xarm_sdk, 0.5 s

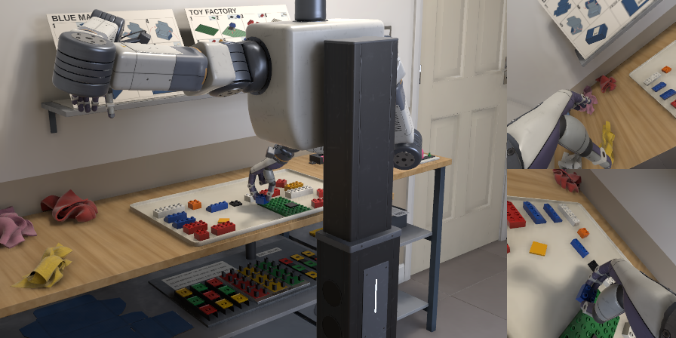R 441 -142 52, 0 1 -100, 94 35 1, 25, tips 15 26 124, 23 66 125, 6 66 125, -10 40 58, -21 40 53. L 379 380 397, 0 0 -100, -100 0 0, 96, tips 15 12 123, 21 -106 124, 4 -106 125, -13 -107 122, -28 -104 102. Base. Camera -1052 956 658, 78 -56 -27, -59 -81 -3
right.set_servo_cartesian([440.8, -141.8, 51.8, 179.7, -0.2, 110.5])
right.set_gripper_position(225)
right.move_thumb(15.3, 25.7, 124.2)
right.move_index(22.8, 66.4, 125.1)
right.move_middle(5.7, 65.8, 124.8)
right.move_ring(-9.6, 40.4, 58.1)
right.move_little(-21.5, 40.5, 52.6)
left.set_servo_cartesian([379.4, 380.3, 396.7, 180.0, 0.0, -89.9])
left.set_gripper_position(850)
left.move_thumb(15.0, 12.0, 123.1)
left.move_index(21.1, -105.7, 124.2)
left.move_middle(4.0, -106.2, 125.3)
left.move_ring(-12.6, -106.9, 121.5)
left.move_little(-28.2, -104.4, 102.2)
base.move(0.0, 0.0, 0.0)

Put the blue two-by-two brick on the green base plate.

right.set_servo_cartesian([402.9, -186.9, 40.6, 179.8, -0.2, 89.7])
right.set_gripper_position(93)
right.move_thumb(18.4, 59.7, 111.2)
right.move_index(20.9, 48.3, 118.9)
right.move_middle(5.3, 49.1, 117.8)
right.move_ring(-10.6, 43.2, 55.5)
right.move_little(-21.5, 41.5, 50.6)
left.set_servo_cartesian([379.5, 380.7, 396.4, 180.0, 0.0, -89.9])
base.move(0.0, -0.1, 0.0)
